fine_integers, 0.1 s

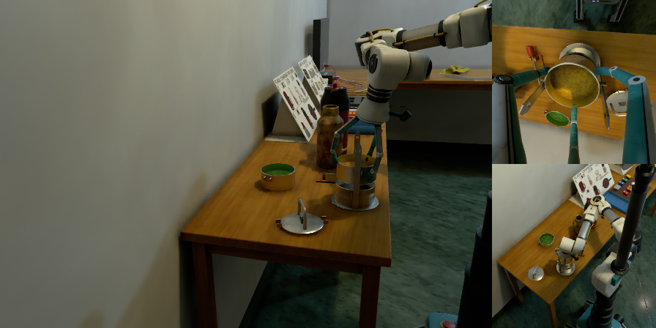R 382 -53 113, 20 -16 -97, 43 90 -6, 104, tips 0 -59 199, 49 29 200, -52 30 200. Camera 333 1051 523, 30 -89 -35, -95 -31 -4
38217,-5282,11302,6368,28366,-1630,10415,0,-5930,19871,4885,2874,19960,-5155,2962,19963

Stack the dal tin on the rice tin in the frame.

38197,-5270,9615,6320,28382,-1515,8897,-100,-2929,19580,2029,742,19515,-1858,268,19368
